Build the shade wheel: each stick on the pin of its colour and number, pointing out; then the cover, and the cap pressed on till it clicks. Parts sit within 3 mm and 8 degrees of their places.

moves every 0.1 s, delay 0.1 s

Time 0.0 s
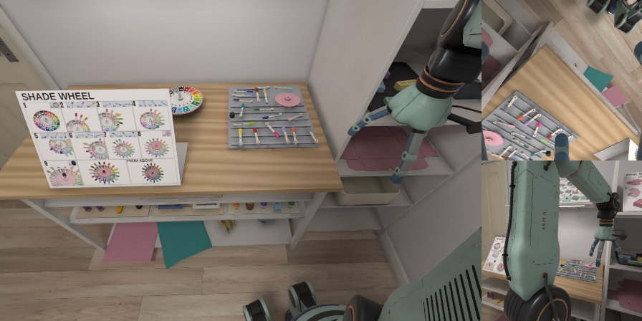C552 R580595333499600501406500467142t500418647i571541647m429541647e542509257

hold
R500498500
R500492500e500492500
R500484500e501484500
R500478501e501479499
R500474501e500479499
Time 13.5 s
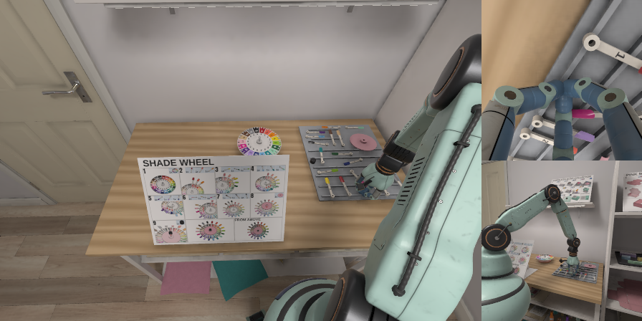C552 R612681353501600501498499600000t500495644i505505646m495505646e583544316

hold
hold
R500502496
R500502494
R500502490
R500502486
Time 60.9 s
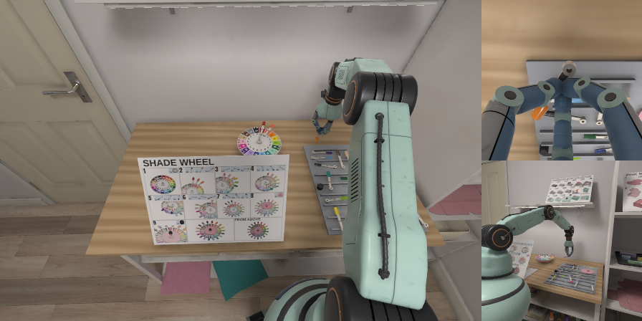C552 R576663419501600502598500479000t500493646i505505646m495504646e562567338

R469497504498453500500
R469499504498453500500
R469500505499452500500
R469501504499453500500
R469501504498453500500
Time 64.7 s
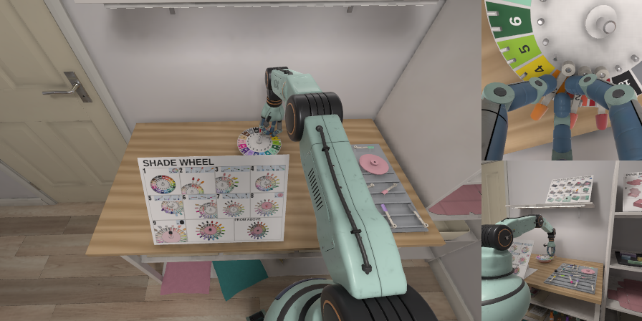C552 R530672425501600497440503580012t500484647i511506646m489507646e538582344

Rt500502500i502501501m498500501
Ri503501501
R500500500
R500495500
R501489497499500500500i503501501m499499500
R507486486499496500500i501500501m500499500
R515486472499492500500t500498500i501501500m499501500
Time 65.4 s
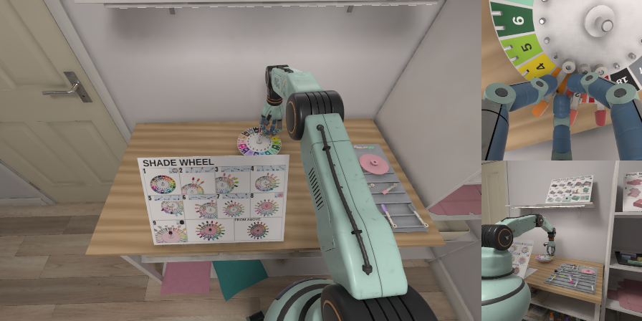C552 R531670423501600497439503579013t500486647i513507647m487507647e538576342

R522487458499489500500
R525490450499486500500
R526493447499485501500
R527495445498485501500
R528497446498485500500
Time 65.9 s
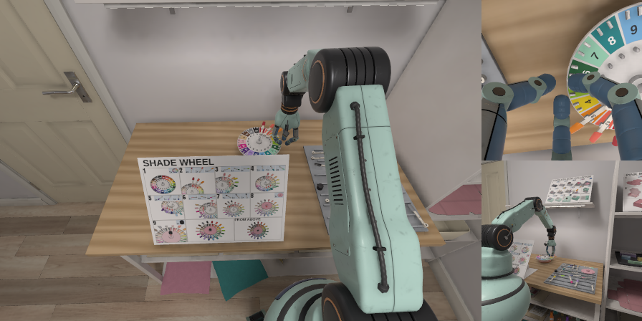C552 R545664396501600497420503560016t500484647i514508647m486508647e544547329

R528498446498485500500
R527499446498485500500
R528500445498485500500
R528501446498485500500
R527503447497485500500
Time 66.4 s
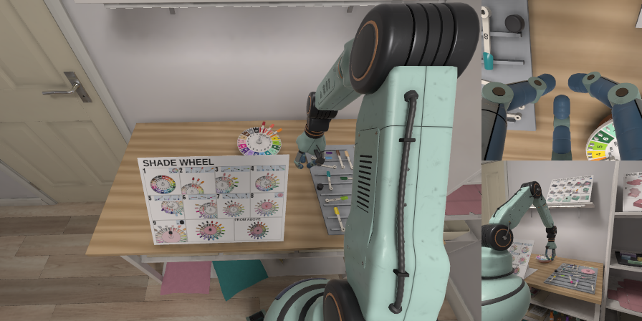C552 R559663368502600496407503537016t500484647i514508647m486508647e551532315

R527505447497485500500
R527507446498485500500
R527509447498485500500
R526511450498486500500
R522514456499488500500
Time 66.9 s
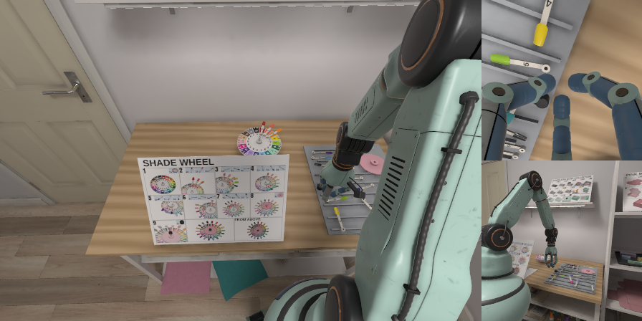C552 R576667336503600494400503507016t500484647i514508647m486508647e560526306

R517516465499490500500
R511515479499494499500
R505512490499497499500
R501506497
hold
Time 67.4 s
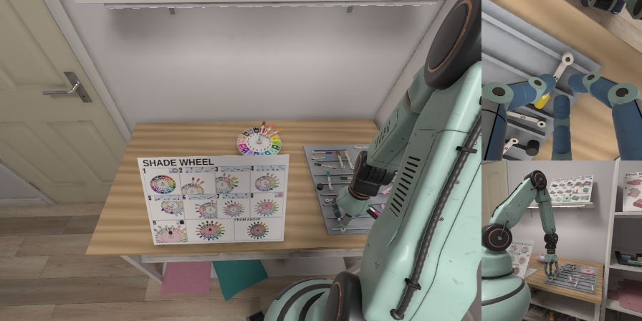C552 R581674325504600493400503496016t500484647i514508647m486508647e565528308

R500500500
hold
R500501500
R500503500
R501505500
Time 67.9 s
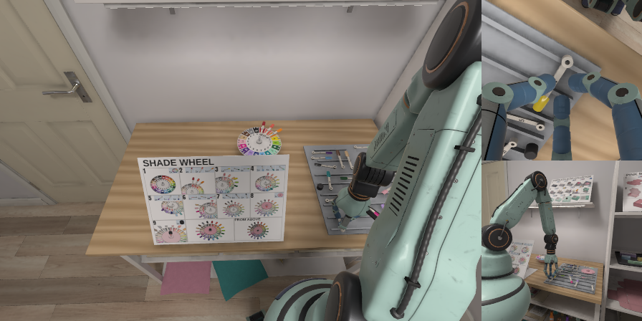C552 R581675325504600493400504496016t500484647i514508647m486508647e565529308

R501508500500501501500
R501511500
R500510500
R500506500
R500503501
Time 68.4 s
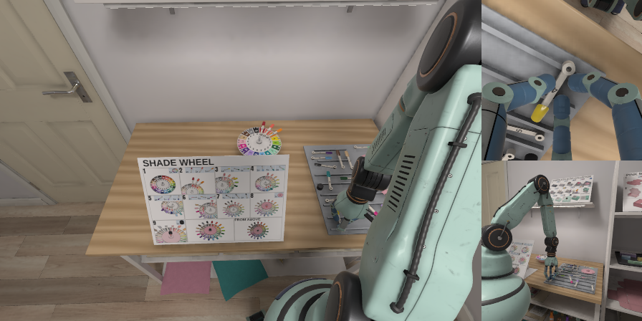C552 R582679325503600493400503497016t500484647i514508647m486508647e567532312

R500501500
hold
Rt500505500i495497500m505497500
hold
Rt500505500m505497500
Rt500505500i495497499m506497499
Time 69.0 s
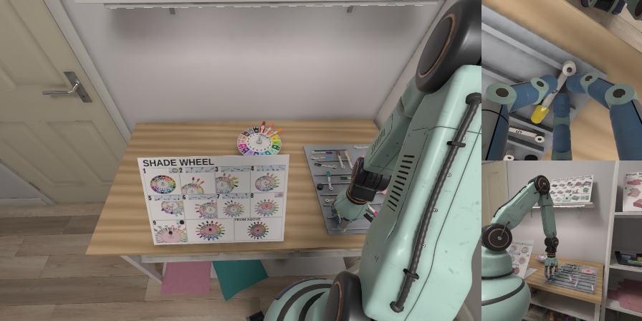C552 R582679325503600493400503497008t500488647i510506647m490506647e568532312

Rt500505500i495497500m506497499
Rt500505500i495497500
Rt500502499i499498499m501499499
Rt500512494i485491490m515491490
Rt500521487i474484479m527484479
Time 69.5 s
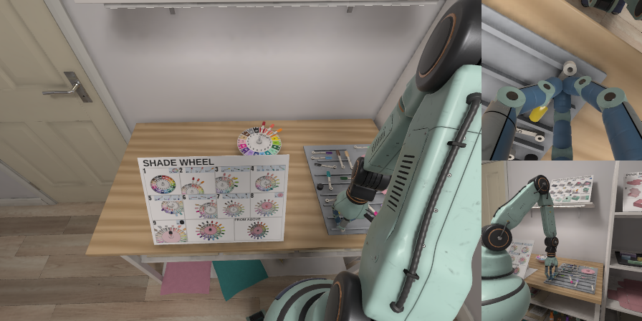C552 R582679325503600493400503497000t500492647i507505648m493505647e568532312

Rt500528480i467480469m533480469
Rt500527481
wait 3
R500500500
R500497500
R500493500
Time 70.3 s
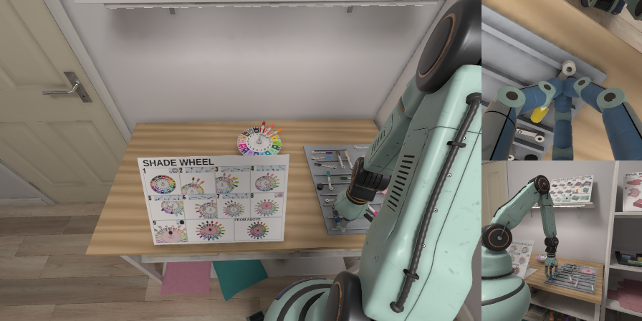C552 R582679325503600493400503497000t500493647i505505646m495505646e567532312

R500489500i469480470
R500486500
R500490500
hold
R500500500500500500500
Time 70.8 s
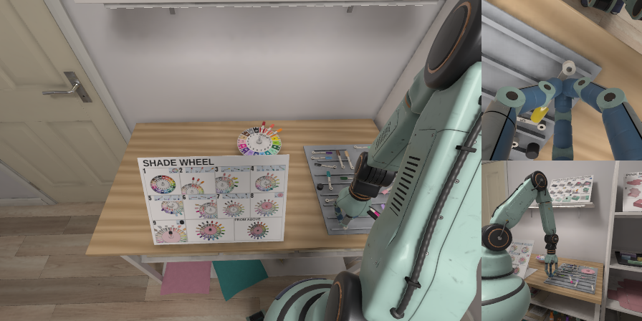C552 R582674326503600493400503497000t500493647i505505646m495505646e566528308

hold
R500499500
R499495503500501500500
R496490507500503500500
R491485518500507500500
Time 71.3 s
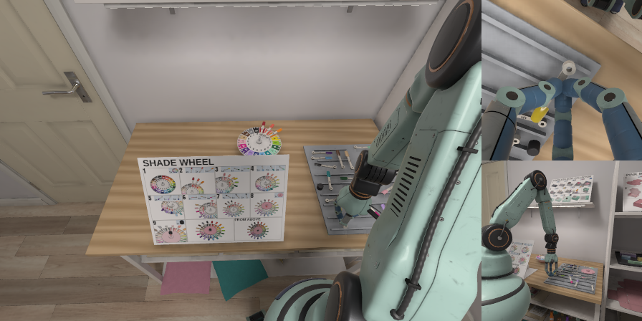C552 R580671328503600493400503501000t500493647i505505646m495505646e564527306

R485483530500512500500
R479484542501517500500
R474486552501520500500
R472490555500522501500
R472493556500522501500
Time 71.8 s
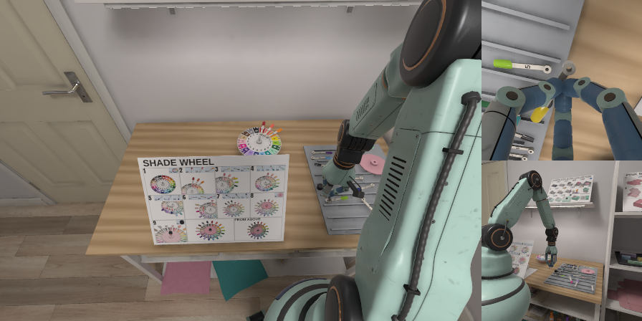C552 R569663351501600493405503532000t500493647i505505646m495505646e556528310

R472496557501522501500
R471498557501523500500
R472500556500523500500
R472501557500523501500
R472502557501523501500
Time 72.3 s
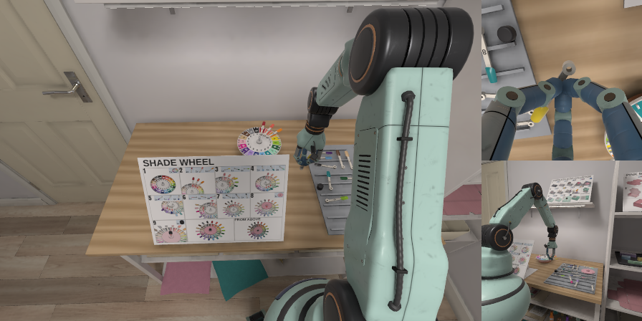C552 R551662385497600492431504572000t500493647i505505646m495505646e549540323

R472504557501523501500
R472506556500522501500
R473508556500522500500
R477510548500519500500
R481511538501515501500
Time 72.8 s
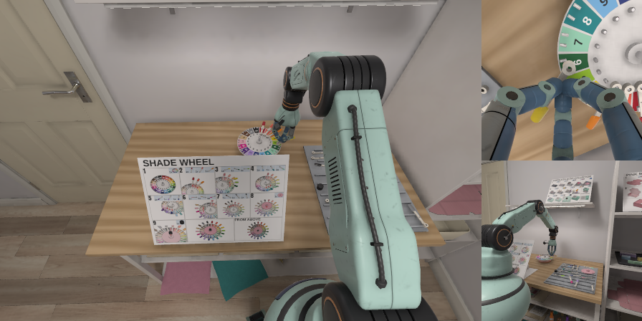C552 R536666414494600492463505593000t500493647i505505646m495504646e543564338

R489511526501510501500
R495510514501506500500
R498506506
hold
hold
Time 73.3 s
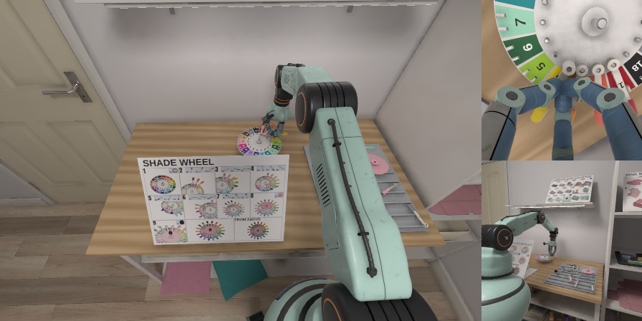C552 R534669419493600494471504596000t500493647i505505646m495504646e542575342

hold
hold
R500502500
R500503500500499501500
R500503500
R501502500
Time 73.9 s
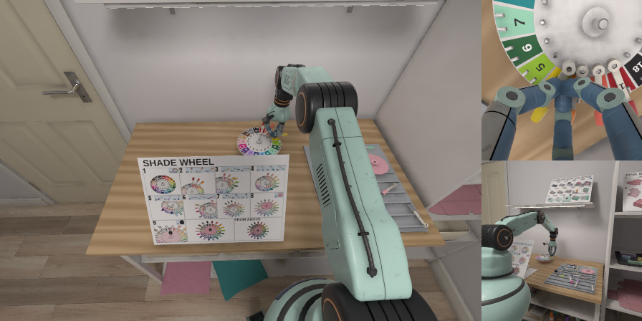C552 R534670419493600494470504595000t500493647i505505646m495504646e542575342

R500503500
R500504500
R500505500
R500505500
hold
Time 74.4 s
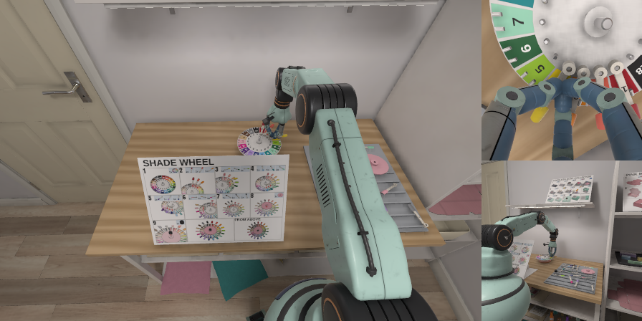C552 R534672419493600494470504595000t500493647i505504646m495504646e542577343

R500502500
hold
hold
R500500500
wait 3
Rt500526482i470481472m530481472
Rt500516489i481487484m519487484
Rt500501497i498497496m501497496
Rt500493500i508502500m492502500
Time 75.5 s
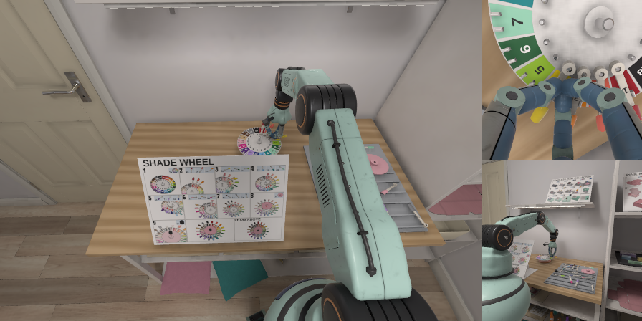C552 R534672419493600494470504595000t500492646i506504646m495504646e542577343

Rt500493500m491503500
Rt500494501m493503501
Ri503502501
Rm497502502
hold
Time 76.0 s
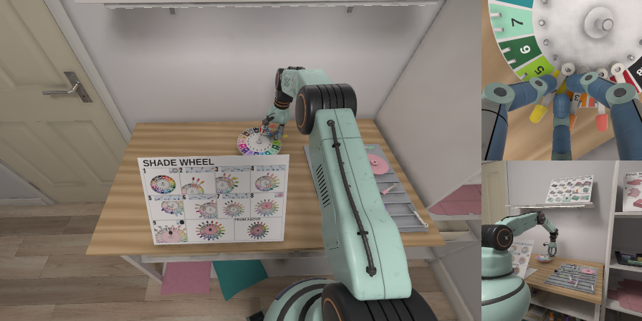C552 R534672419493600494470504595013t500485646i513507646m487507647e542577343

Rt500501500
Ri499500500m500500501
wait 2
R500496500
R502490497m500499500
R510486487500501499500
R518485474500501498500t500498500i502501500m499501499
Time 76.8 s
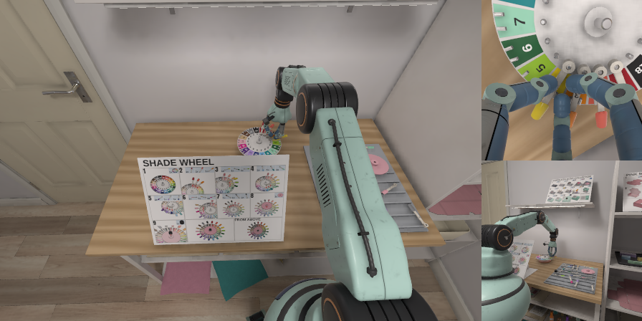C552 R535669418493600494470504595012t500486646i512507646m487507647e543571341

R526486461500502497500
R532489453501502496500t500498500
R534493449501502496500
R535495448500502496500
R535498448500502496500
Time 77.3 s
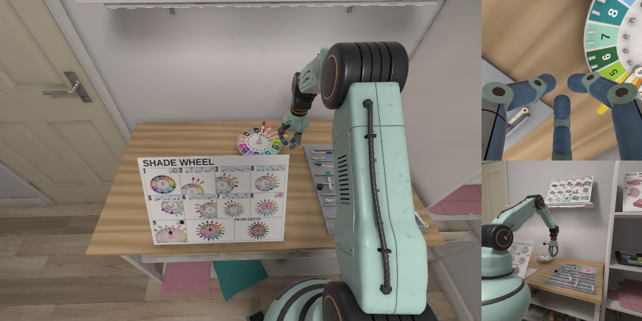C552 R551664395499600496474503596015t500484646i514508646m487508646e549545327

R535500448500502495500
R535503448500503495500
R535506449500503496500
R534511451500502496500
R532515453500502496500
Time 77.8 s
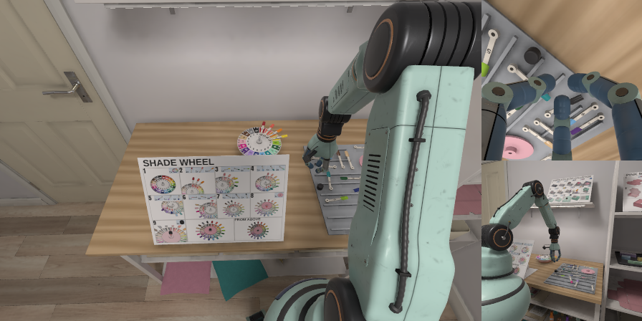C552 R572666364507600498479503598016t500484646i514508646m486508646e556533315

R526519461500502496500
R520521470500501497500
R512519482
R505514492500500499500
R501507498
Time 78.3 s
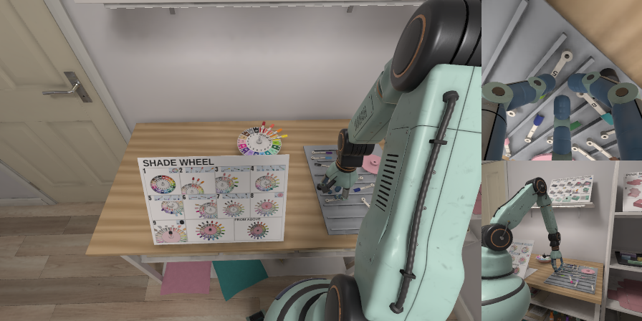C552 R582675350510599498481504598016t500484646i514508646m486508646e562534316

R500502500
hold
hold
R500503500
R500506500
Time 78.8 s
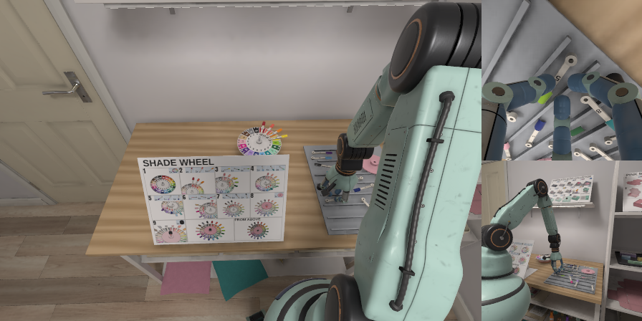C552 R582677350511599499481504598016t500484646i514508646m486508646e562535317

R500509500500501500500
R500511500
R500510500
R500507500
hold
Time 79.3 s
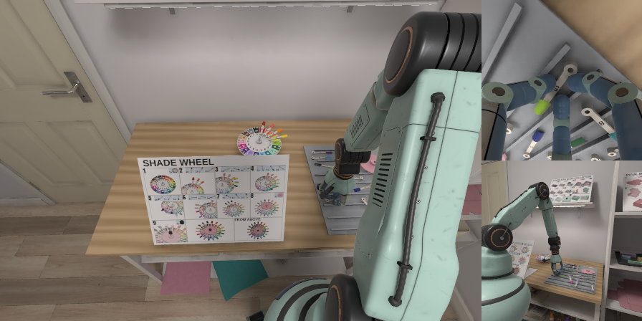C552 R582681350511599498481504598014t500485646i514508646m487507646e563538320

R500502500m499502501
Rt500498501
Rt500503501i496498500m503500501
hold
Rt500503501i496498500m504499501
Rt500505500i495498500m504498500
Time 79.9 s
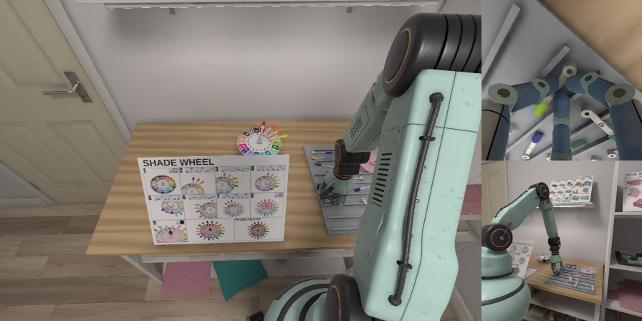C552 R582682350511599499481504598007t500489647i511506647m490506647e563538320

Rt500505500i495498500m504497500
Rt500505500i495498500m505497500
Rt500505500i495497500m505497500
Rt500502499i498498499m502498498
Rt500512494i485490491m515490490
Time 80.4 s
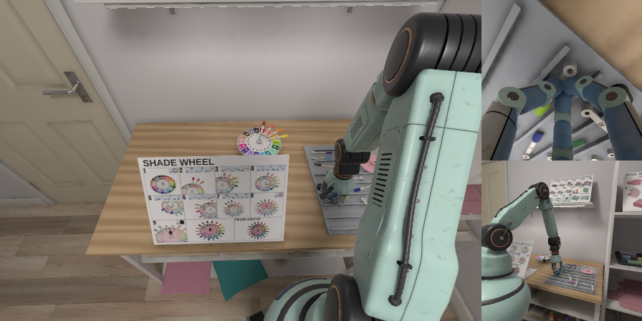C552 R582681350511599499481504598000t500493647i507505648m493505648e563538320

Rt500522486i473484479m527483478
Rt500528480i467479469m534479468
Rm533479469
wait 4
R500500500
R500497500
R500491500
R500486500
R500487500
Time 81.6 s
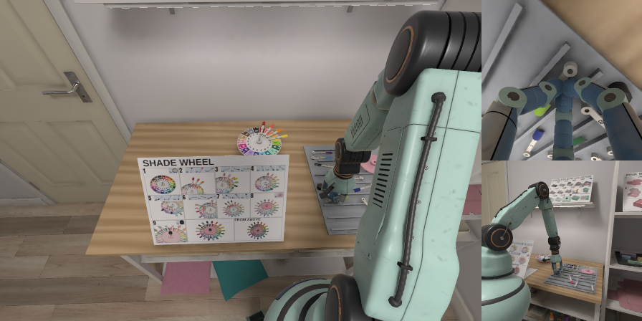C552 R582678350511599499481503598000t500494647i505505647m495505647e562536317

hold
hold
hold
hold
R499495501
